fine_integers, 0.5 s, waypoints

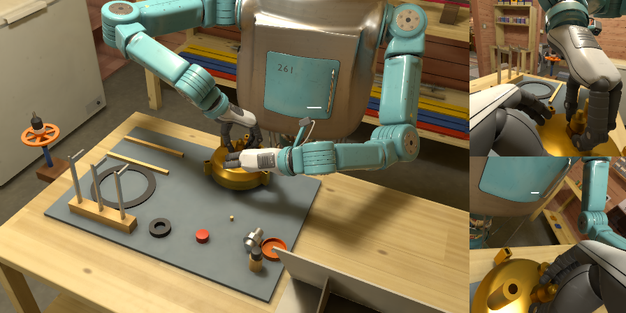R 385 -105 97, 0 0 -100, -42 91 0, 27, tips 15 26 125, 21 68 126, 4 68 126. L 421 -82 87, -61 -43 -66, -50 86 -9, 66, tips 17 -6 125, 21 -87 125, 5 -87 125. Base. Camera 1243 112 792, -75 -20 -64, -27 96 1
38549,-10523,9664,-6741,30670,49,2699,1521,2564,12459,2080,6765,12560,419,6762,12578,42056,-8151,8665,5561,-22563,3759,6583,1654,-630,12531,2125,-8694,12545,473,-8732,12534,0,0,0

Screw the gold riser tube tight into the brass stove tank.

38611,-10544,9582,-1333,31415,-63,608,1601,3864,12144,2106,5727,12324,415,6027,12394,41943,-8051,7786,5677,-22532,3603,5188,1057,-930,12427,2122,-8715,12545,200,-8108,12520,-5,-62,-4
